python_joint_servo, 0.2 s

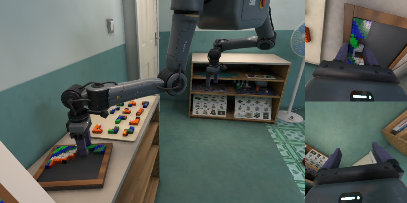R joints -18 43 0 107 -82 -50 96, 267 -379 29, 0 0 -100, 0 100 0, 94. L joints 3 3 71 90 -24 -94 1, 209 623 34, 0 0 -100, -75 66 0, 45. Torso joints 502. Base. Camera -403 839 481, 67 -62 -40, -69 -72 -2
right.servo_j([-0.307, 0.743, -0.006, 1.867, -1.435, -0.865, 1.671])
right.gripper.move(0.094)
left.servo_j([0.047, 0.059, 1.245, 1.568, -0.414, -1.645, 0.019])
left.gripper.move(0.045)
torso.move(0.502)
base.move(0.000, 0.000, 0.000)

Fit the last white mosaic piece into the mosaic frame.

left.servo_j([0.065, 0.049, 1.258, 1.618, -0.418, -1.695, 0.008])
left.gripper.move(0.073)
